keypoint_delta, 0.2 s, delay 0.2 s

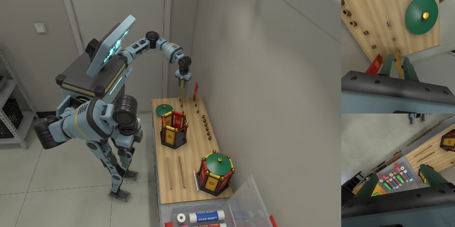R -116 680 467, 0 100 0, 25 0 97, 110. L 134 1047 1319, -2 100 0, -90 -2 44, 29. Base. Camera 1273, 3 72 70, 100 -4 0

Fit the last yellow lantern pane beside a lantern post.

R500500500 L506511544494499486503500514 B500500500
